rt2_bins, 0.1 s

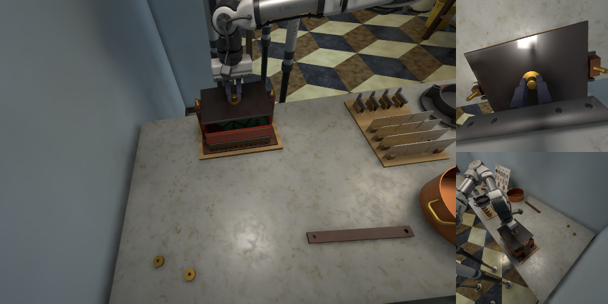R 457 -224 181, 10 -3 -99, -20 -98 1, 19. Base. Camera 952 -352 623, -56 9 -83, 29 95 -9

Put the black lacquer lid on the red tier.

0 128 128 120 128 128 128 254 128 128 128
